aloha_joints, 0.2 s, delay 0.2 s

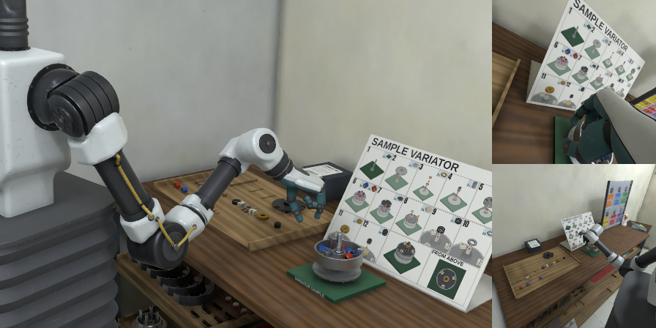R joints 20 9 103 -19 -85 35, 520 -359 121, 11 -10 -99, 76 -64 15, 14, tips 15 26 124, 15 68 125, 7 43 74, -10 40 66, -21 39 60. Torso joints 398. Base. Camera -790 -1165 761, 75 57 -32, 62 -79 4
[0.344, 0.158, 1.790, -0.331, -1.484, 0.613, 0.15, 0.015, 0.026, 0.124, 0.015, 0.068, 0.125, 0.007, 0.043, 0.074, -0.010, 0.040, 0.066, -0.021, 0.039, 0.060, 0.398, 0.000, 0.000, 0.000]

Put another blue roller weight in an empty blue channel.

[0.345, 0.157, 1.790, -0.332, -1.484, 0.612, 0.15, 0.015, 0.027, 0.124, 0.015, 0.067, 0.125, 0.007, 0.044, 0.073, -0.010, 0.040, 0.066, -0.021, 0.039, 0.060, 0.398, 0.000, 0.000, 0.066]
